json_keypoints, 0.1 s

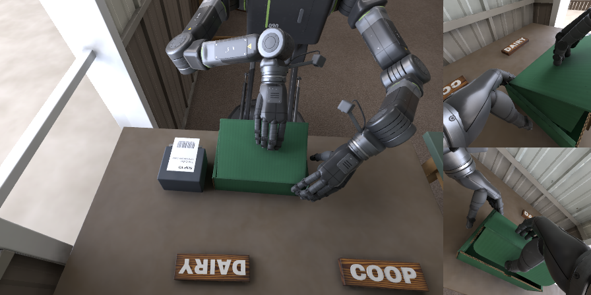R 599 -10 131, 12 1 -99, 99 7 12, 70, tips 14 3 124, 21 87 125, 4 88 125, -12 84 122, -27 86 109. L 666 88 62, -20 -46 -87, -91 41 0, 96, tips 15 11 123, 20 -107 124, 4 -105 126, -13 -106 122, -28 -104 102. Base. Camera 1001 -58 649, -55 -14 -83, -17 98 -5
{"right": {"points": [584.6, -11.3, 250.6, 554.6, -13.2, 126.0, 643.3, -6.5, 136.8], "thumb": [14.5, 3.3, 124.3], "index": [20.9, 87.3, 125.2], "middle": [4.1, 88.4, 124.9], "ring": [-12.2, 84.2, 122.0], "little": [-27.4, 85.9, 109.3]}, "left": {"points": [689.6, 142.5, 166.2, 612.5, 111.4, 62.0, 718.5, 64.2, 62.3], "thumb": [15.2, 11.1, 123.3], "index": [20.4, -107.2, 123.6], "middle": [4.1, -104.8, 125.6], "ring": [-12.6, -106.3, 122.0], "little": [-28.1, -104.0, 102.5]}, "base": [0.0, 0.0, 0.000]}

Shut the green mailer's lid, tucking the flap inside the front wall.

{"right": {"points": [575.1, -12.3, 232.2, 560.3, -13.0, 107.3, 634.6, -8.1, 121.4], "thumb": [14.5, 7.3, 124.3], "index": [20.9, 87.8, 125.7], "middle": [4.1, 87.1, 125.2], "ring": [-12.2, 83.8, 122.1], "little": [-27.9, 85.5, 109.1]}, "left": {"points": [689.1, 142.2, 165.6, 611.8, 111.3, 61.4, 717.7, 63.9, 61.6], "thumb": [15.1, 10.9, 123.7], "index": [21.1, -103.4, 125.3], "middle": [4.1, -104.4, 125.7], "little": [-28.2, -104.1, 102.6]}, "base": [0.1, 0.0, 0.000]}
